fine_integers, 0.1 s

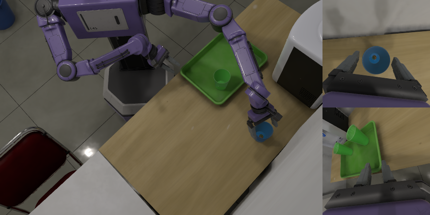R 280 298 104, 21 70 -68, 61 -64 -47, 31. L 597 668 103, 41 22 -88, 48 -88 1, 94. Camera 1024 389 1432, -38 -11 -92, 0 99 -11
28043,29804,10357,-22896,-6861,-5793,3149,59730,66850,10297,-28520,-7324,-7078,9400

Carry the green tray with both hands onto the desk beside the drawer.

27973,29766,10236,-22886,-6865,-5809,3149,55113,64351,13385,-28985,-7889,-6698,9400
